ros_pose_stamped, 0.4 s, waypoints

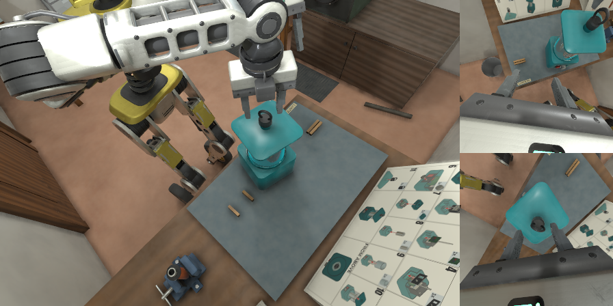R 472 -22 295, 1 0 -100, 76 65 0, 56. L 413 182 270, 45 -36 -82, -63 -78 0, 65. Base. Camera 648 -292 707, -37 32 -87, 81 57 -14
right_pose: {position: {x: 0.4723, y: -0.0216, z: 0.2946}, orientation: {x: 0.418, y: 0.908, z: 0.001, w: 0.003}}
right_gripper: {position: 0.0561}
left_pose: {position: {x: 0.4127, y: 0.1819, z: 0.2700}, orientation: {x: 0.900, y: -0.316, z: 0.283, w: 0.099}}
left_gripper: {position: 0.0650}
base: {forward: 0.0000, left: 0.0000, turn_left: 0.000}

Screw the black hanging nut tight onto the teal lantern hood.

right_pose: {position: {x: 0.4479, y: -0.0757, z: 0.3208}, orientation: {x: 0.420, y: 0.908, z: 0.001, w: 0.003}}
right_gripper: {position: 0.0696}
left_pose: {position: {x: 0.4126, y: 0.1818, z: 0.2701}, orientation: {x: 0.900, y: -0.316, z: 0.283, w: 0.098}}
base: {forward: 0.0002, left: -0.0001, turn_left: 0.000}
